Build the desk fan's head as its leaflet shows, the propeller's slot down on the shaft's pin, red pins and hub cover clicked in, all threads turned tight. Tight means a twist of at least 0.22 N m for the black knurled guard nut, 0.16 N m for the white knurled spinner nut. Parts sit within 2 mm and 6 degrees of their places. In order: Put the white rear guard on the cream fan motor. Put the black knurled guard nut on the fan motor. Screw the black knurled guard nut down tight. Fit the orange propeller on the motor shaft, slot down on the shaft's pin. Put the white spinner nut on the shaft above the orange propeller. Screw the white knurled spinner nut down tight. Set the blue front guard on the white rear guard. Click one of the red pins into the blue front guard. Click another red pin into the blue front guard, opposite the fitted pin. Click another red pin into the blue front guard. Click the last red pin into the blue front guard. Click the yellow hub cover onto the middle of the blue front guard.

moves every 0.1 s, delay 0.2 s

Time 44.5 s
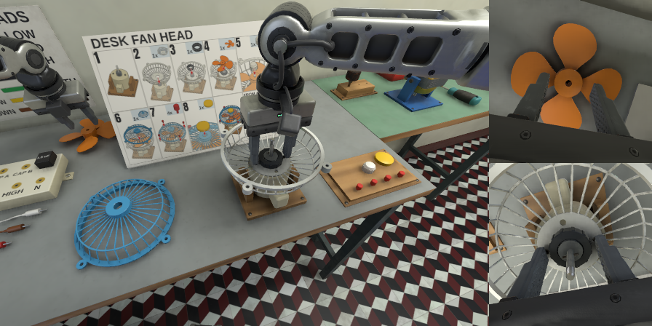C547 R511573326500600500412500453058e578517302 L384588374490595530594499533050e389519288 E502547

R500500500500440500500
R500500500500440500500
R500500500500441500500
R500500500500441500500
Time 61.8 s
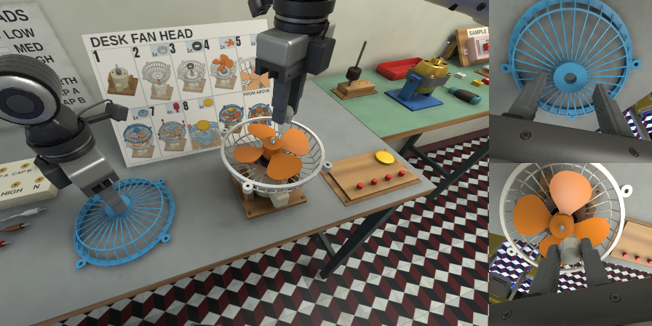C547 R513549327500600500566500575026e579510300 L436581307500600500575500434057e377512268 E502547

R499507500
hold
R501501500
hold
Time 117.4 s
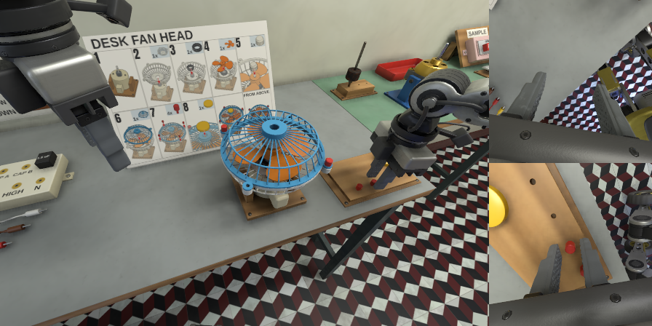C547 R572594327500600500506500400024e616524272 L453546301500600500575500434058e386496275 E502547

hold
R500499500500500500476
hold
hold
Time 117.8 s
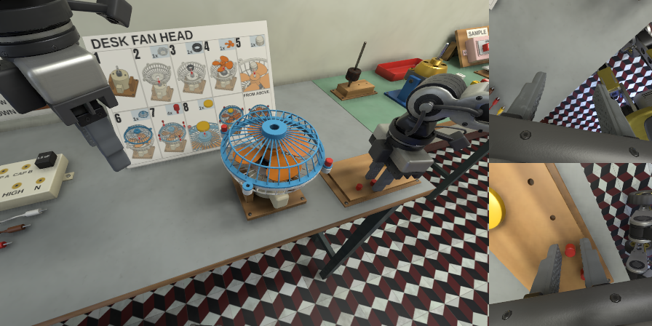C547 R572595327500600500506500400024e616525272 L453546301500600500575500434058e386496275 E502547

hold
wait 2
R500492500
R499483500500499500500
R492474496500496500500
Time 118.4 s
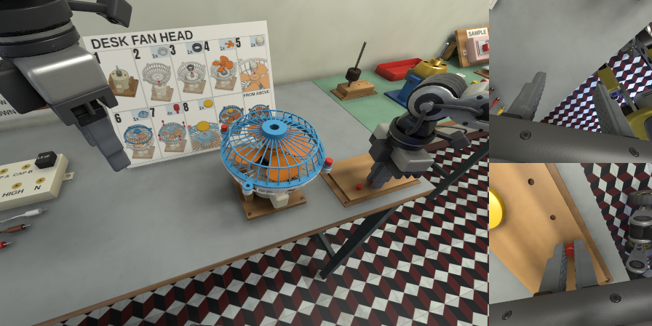C547 R572594327500600500506500400011e616524272 L453546301500600500575500434058e386496275 E502547

R484469491500493499500
R474467484500489499500
R467468478500486500500
R464470474500483500500
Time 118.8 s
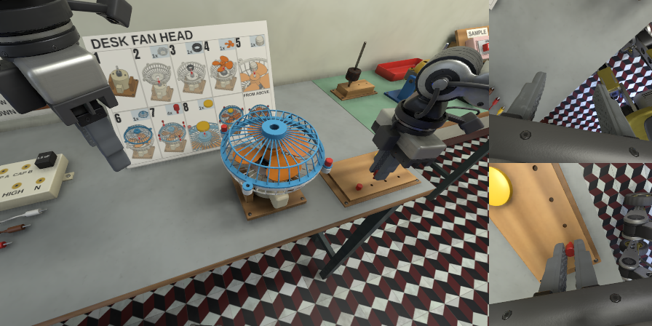C547 R568583325501600500513500401011e616522272 L453546302500600500575500434058e386496275 E502547

R463473471499482500500e492485509
R462475469499480500500e490484511
R461476470500479501500e487484513
R460477471500479501500
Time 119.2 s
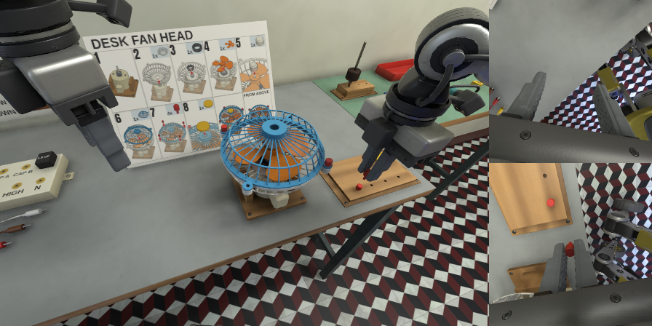C547 R550570311501600500541500409011e613515276 L453546302500600500575500434058e386496275 E502547

R458478473499479500500
R455480478499479500500
R452482484500479500500
R449484492500481501500e456483528
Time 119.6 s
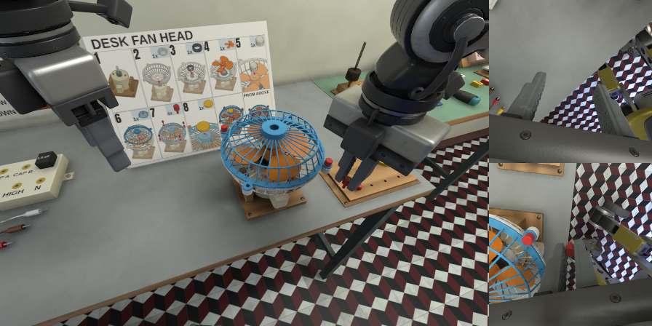C547 R532560300501600500567500426011e602508285 L453546301500600500575500434058e386496275 E502547

R448488499500482501500e452486526
R449493506500484501500e452492523
R453499511500487500500e453498520
R464505512500491500500e465502514
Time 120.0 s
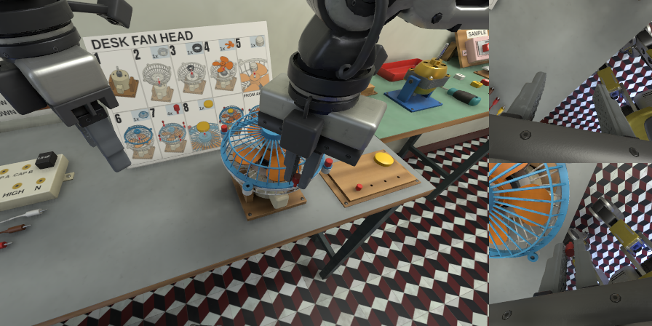C547 R511555299500600500585500447011e583502296 L453546301500600500575500434058e386496275 E502547

R476510511500494501500
R488513507500497501500
R496512503
R500508500
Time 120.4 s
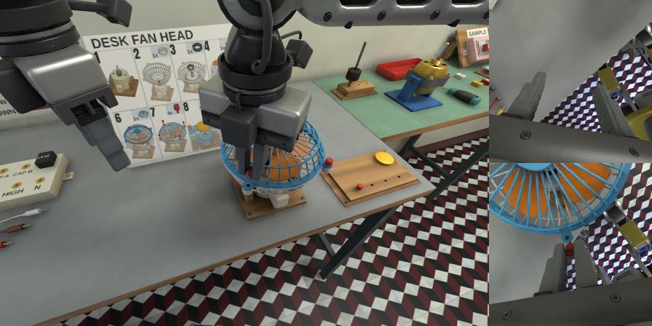C547 R499558303500600500590500456011e571504300 L453546301500600500575500434058e386495275 E502547

hold
hold
hold
R500501500
R500502500
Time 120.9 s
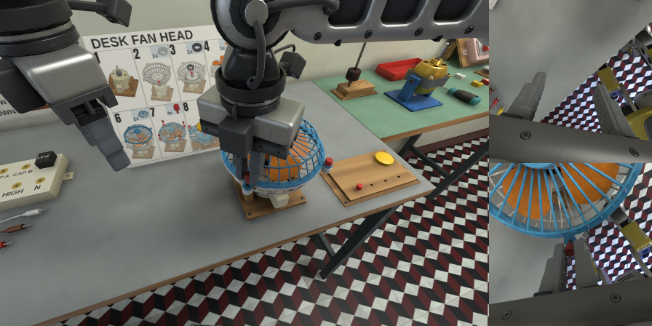C547 R499560303500600500590500456011e571505301 L453546302500600500575500434058e386495275 E502547

R500504500
R500505500
R499506500
R499507500
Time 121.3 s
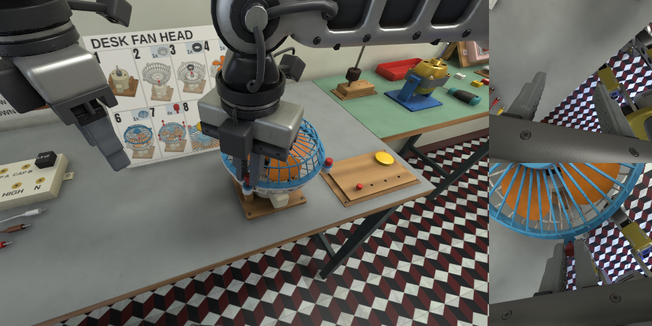C547 R499561303500600500590500456011e571505301 L453546302500600500575500434058e386496275 E502547

R500509500
R500512500
R500513500
R500516500
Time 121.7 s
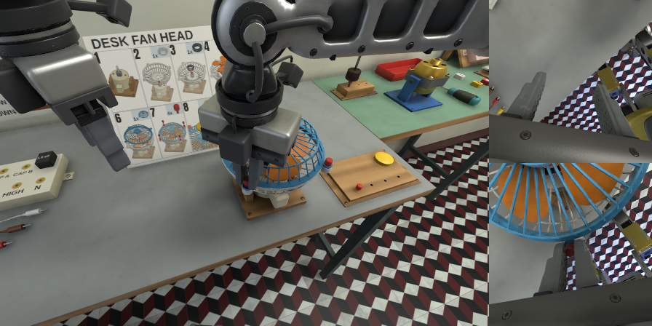C547 R499564303500600501590500456011e571506302 L453546302500600500575500434058e386496275 E502547

R500515500
R500511500
R500508500
R500504500
R500501500
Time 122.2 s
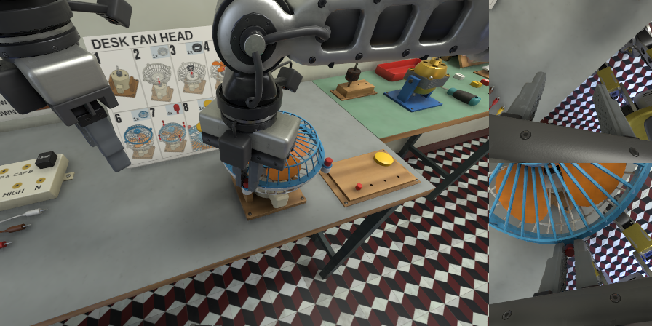C547 R499565303500600501590500455011e571507302 L453546302500600500575500434058e386496275 E502547

R500499500
R500498500
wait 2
R500499500500500500513
R500500500
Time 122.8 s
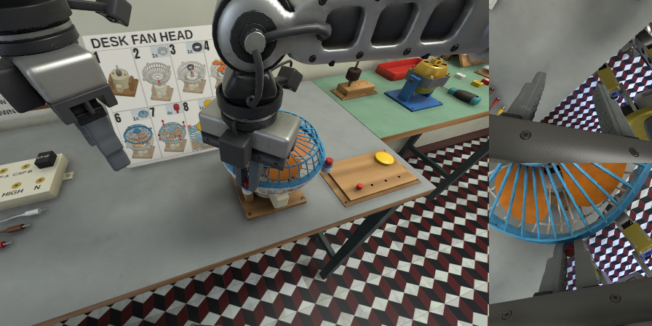C547 R499565303500600500590500456011e571507302 L453546301500600500575500434058e386495275 E502547

hold
hold
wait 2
R500492500
R502483499
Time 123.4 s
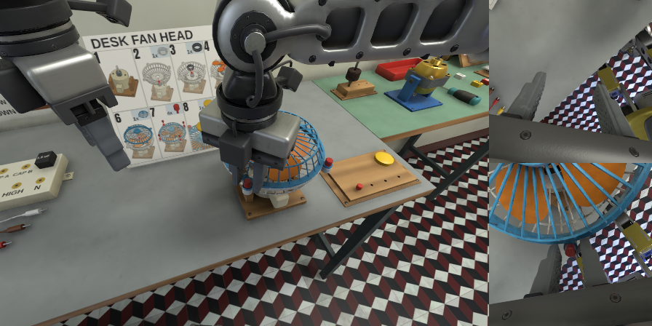C547 R499565303500600500590500456024e571507302 L453546302500600500575500434058e386496275 E502547

R509479495
R519481489
R533486487
R546493488e546497480
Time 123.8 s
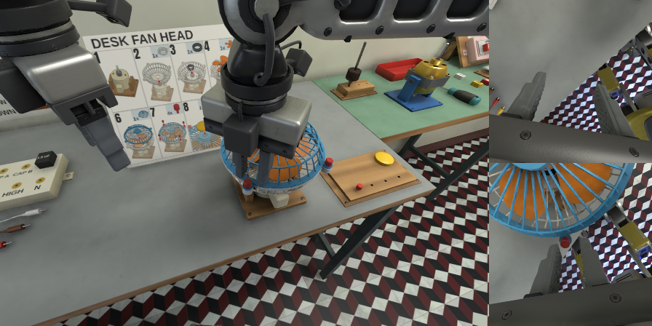C547 R501558302500600500590500456024e573504300 L453546301500600500575500434058e386495275 E502547

R553500495
R554506503
R552513512
R549516518
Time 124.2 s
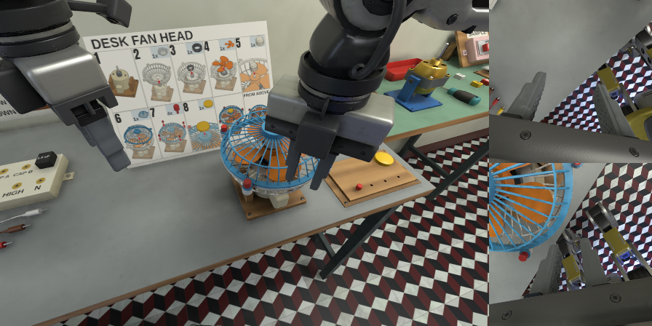C547 R524556299499600501590501456024e596506290 L453546302500600500575500434058e386496275 E502547

R546519523
R544521526
R541523528e520514480
R538526530
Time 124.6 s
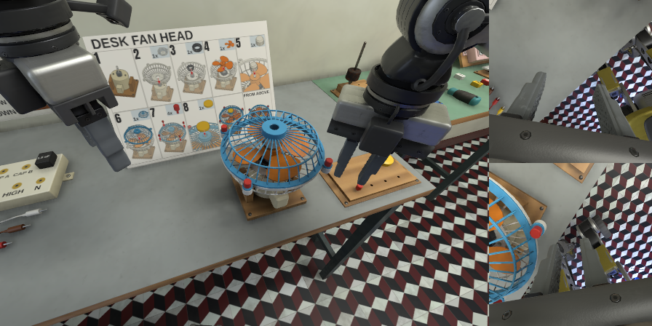C547 R544564308500600500590500456024e610515279 L453546301500600500575500434058e386496275 E502547

R535530530
R531533528
R523534522
R514532515
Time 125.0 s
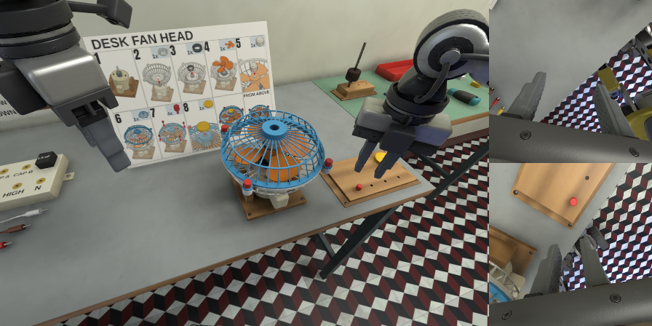C547 R559577320500600500590500456024e614521274 L453546301500600500575500434058e386496275 E502547

R506525508
R502517503
R500509501
hold
